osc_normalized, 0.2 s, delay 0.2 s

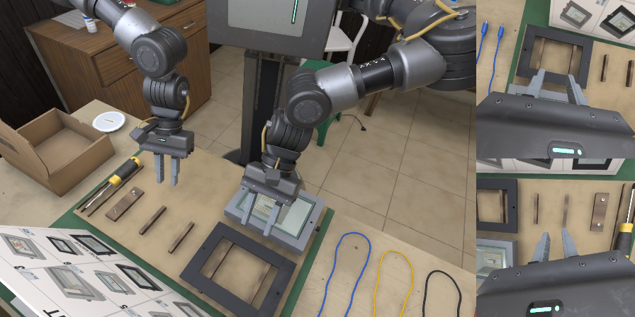R 581 -111 121, 39 4 -92, 4 -100 -2, 24. L 629 119 114, 56 -10 -82, -24 -97 -4, 42. Base. Camera 938 155 651, -65 -18 -74, -29 96 3

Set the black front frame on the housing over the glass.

[0.125, -0.252, 0.010, 0.007, -0.110, 0.118, 0.56, 0.101, -0.220, -0.062, -0.012, -0.001, 0.002, 0.23, 0.000, 0.000, 0.000]
